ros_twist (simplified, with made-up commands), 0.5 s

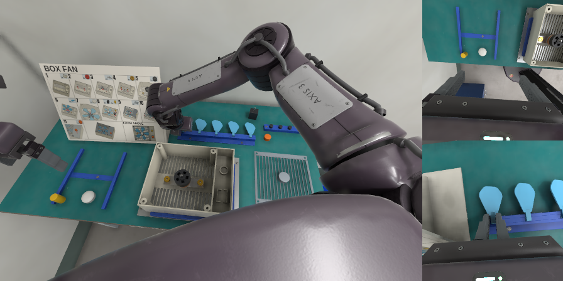R 583 -48 37, 38 -17 -91, -41 -91 0, 12. L 400 287 298, 0 -1 -100, -42 -91 0, 110. Base. Camera 122 -20 651, 50 -17 -85, -32 -95 0

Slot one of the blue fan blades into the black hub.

right_twist: {linear: {x: 0.000, y: -0.001, z: 0.032}, angular: {x: 0.00, y: 0.00, z: 0.00}}
right_gripper: {position: 0.000}
left_twist: {linear: {x: 0.000, y: 0.000, z: 0.000}, angular: {x: 0.00, y: 0.00, z: 0.00}}
left_gripper: {position: 0.110}
cmd_vel: {linear: {x: 0.000, y: 0.000}, angular: {z: 0.000}}
